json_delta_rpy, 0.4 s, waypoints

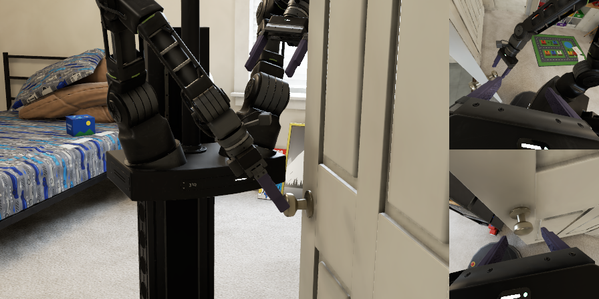R 455 12 901, 16 55 -82, 96 -27 0, 84. L 265 91 1171, 24 -60 -76, -90 -43 5, 110. Camera 1578 -642 1311, -88 41 -22, 42 91 1

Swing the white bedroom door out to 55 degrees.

{"right": {"position": {"x": 9.1, "y": 33.2, "z": -21.5}, "rotation": {"roll": -0.1, "pitch": 0.0, "yaw": 0.0}, "grip": 0.36}, "left": {"position": {"x": 0.2, "y": 0.2, "z": -0.1}}}
